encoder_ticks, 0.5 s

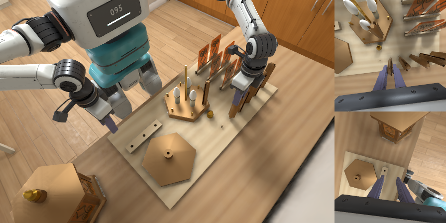R joints 132 58 -126 122 -72 79 136, 373 -260 213, 0 0 -100, -98 -18 0, 44. L joints 98 20 -106 56 103 -84 38, 603 181 159, 0 0 -100, -7 100 0, 20. Torso joints 367. Base. Camera 763 -265 781, -43 29 -85, 66 75 -8
3546,2706,609,3441,1228,2953,3590,44,3162,2279,846,2685,3225,1095,2477,20,367,0,0,2048

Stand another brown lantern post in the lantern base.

3545,2706,609,3442,1227,2952,3591,44,3260,2302,854,2845,3269,1052,2601,10,367,0,0,2048
